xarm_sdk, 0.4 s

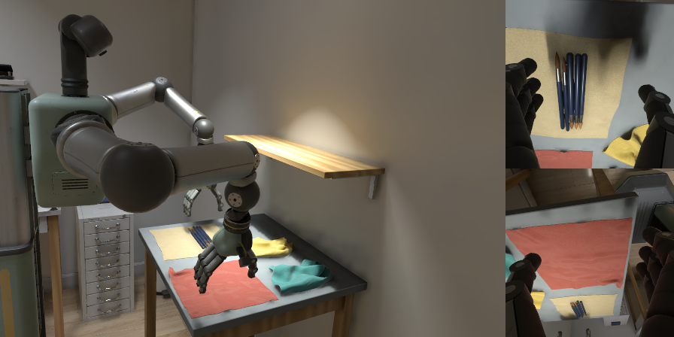R 373 -351 109, -1 24 -97, -100 0 1, 116, tips 0 -68 146, 23 65 147, 0 65 147, -23 65 147. L 482 185 86, 0 0 -100, 100 2 0, 115, tips 0 68 145, 23 -66 147, 0 -65 147, -23 -65 147. Base. Camera 72 -1086 560, 42 88 -22, 91 -42 7
right.set_servo_cartesian([373.1, -351.1, 108.5, 179.3, 13.8, -89.9])
right.set_gripper_position(779)
right.move_thumb(0.0, -68.0, 145.5)
right.move_index(23.0, 65.3, 147.0)
right.move_middle(0.0, 65.3, 147.2)
right.move_ring(-23.0, 65.0, 147.4)
left.set_servo_cartesian([482.0, 185.2, 85.8, -179.9, 0.0, 91.4])
left.set_gripper_position(778)
left.move_thumb(0.0, 68.1, 145.4)
left.move_index(23.0, -65.8, 146.9)
left.move_middle(0.0, -65.1, 146.8)
left.move_ring(-23.0, -65.2, 147.2)
base.move(0.0, 0.0, 0.0)

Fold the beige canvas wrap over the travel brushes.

right.set_servo_cartesian([391.5, -298.6, 106.4, 179.5, 11.7, -89.9])
right.set_gripper_position(601)
right.move_thumb(0.0, -56.2, 145.5)
right.move_index(23.0, 48.0, 146.9)
right.move_middle(0.0, 48.0, 147.1)
right.move_ring(-23.0, 49.8, 147.1)
left.set_servo_cartesian([484.2, 188.0, 82.4, -179.2, 0.8, 91.4])
left.set_gripper_position(601)
left.move_thumb(0.0, 56.5, 145.6)
left.move_index(23.0, -48.1, 146.9)
left.move_middle(0.0, -48.3, 146.8)
left.move_ring(-23.0, -49.4, 147.2)
